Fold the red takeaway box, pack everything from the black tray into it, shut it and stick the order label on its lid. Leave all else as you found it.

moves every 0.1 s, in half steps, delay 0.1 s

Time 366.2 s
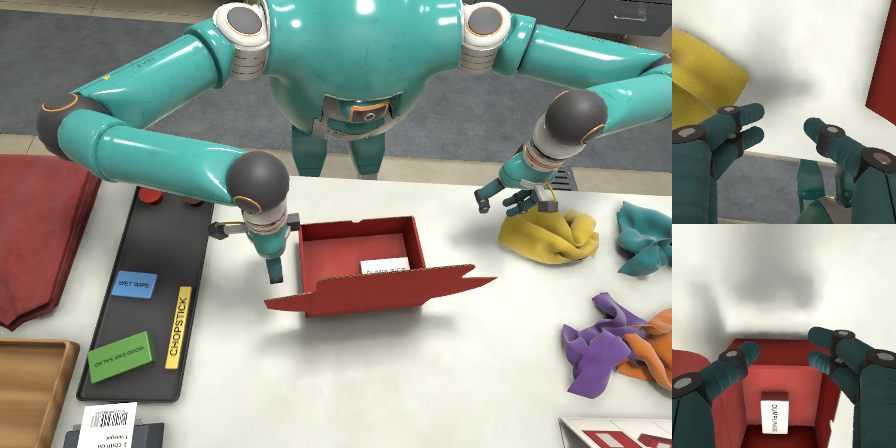C564 R490657309499600500482500598041t500470646i512528647m488529647e424613333 L588652335500600495401500489034t500526645i512475646m488475647e649611376

R598508499501508498500
R577506499
R552504500498502499500
R527502499498502499500
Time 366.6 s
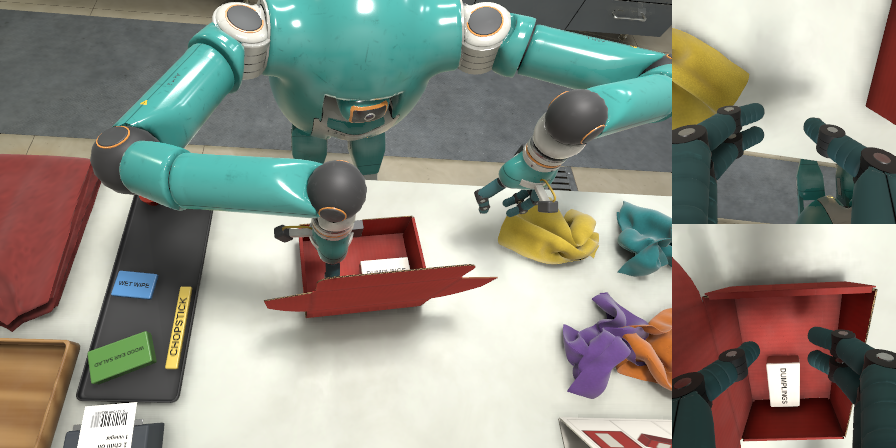C564 R510658309499600500486499599041t500470646i512528647m488529647e439615326 L588652335500600495401500489034t500526645i512475646m488475647e649611376

hold
hold
hold
R473498501500498500500t500492500i500508500m500508500
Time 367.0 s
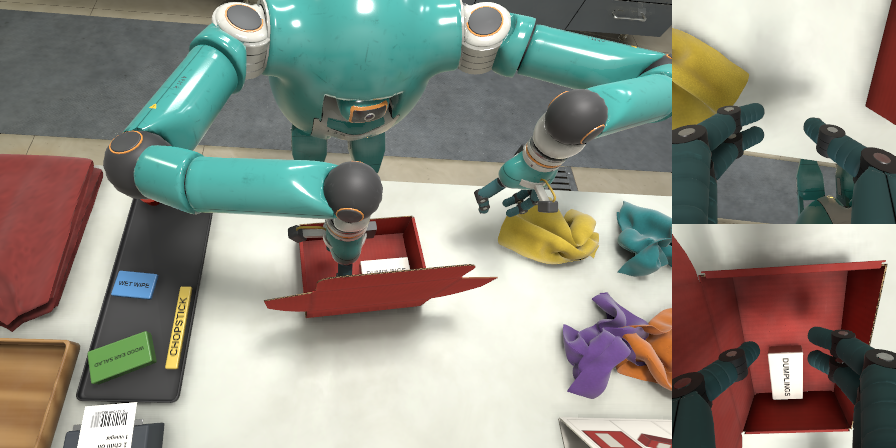C564 R512658309500600500487500599041t500470646i512528647m488529647e440615325 L588652335500600495401500489034t500526645i512475646m488475647e649611376

R443496502500496500500t500484500i500517500m500517500
R415494501500494500500t500482500i500518500m500518500
R394492502500492500500e409490546
R381490501500492500500e400488559
